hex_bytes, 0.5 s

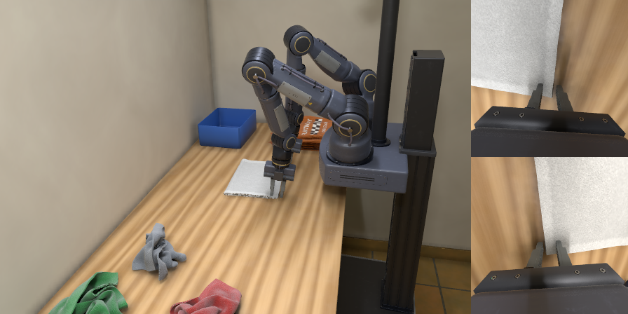R 171 793 1641, -15 99 4, -96 -16 24, 26. L 115 794 1394, -12 99 2, 97 12 -21, 26. Base. Camera 809, -2 41 91, 100 5 0

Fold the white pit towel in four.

80882F80E7C0804803D2D7FF7DE7FC85280E809D2E800800800
